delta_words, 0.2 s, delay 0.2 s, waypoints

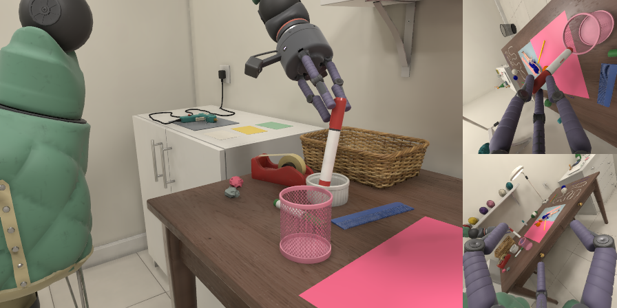R -323 4 207, 100 9 -3, -4 10 -99, 102. L 150 90 558, 24 66 -71, -48 72 51, 23. Camera 321, -1 27 96, 100 4 0

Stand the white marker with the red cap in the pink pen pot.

R right 0 tipaway 0 L left 5 down 22 near 2 tipaway 1 close 9
